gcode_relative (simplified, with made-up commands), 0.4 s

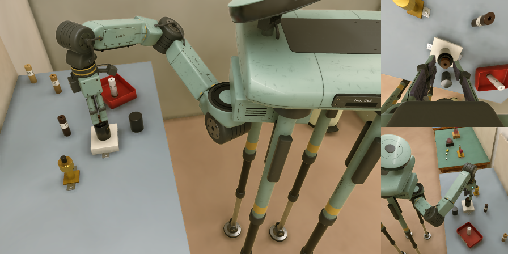R 623 14 134, 0 0 -100, 54 -84 0, 39. Base. Camera 318 709 767, 2 -71 -70, -100 -3 0

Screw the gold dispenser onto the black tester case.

G91 G1 X35.2 Y76.2 Z4.0 A0.0 B0.0 C0.0 S51.5
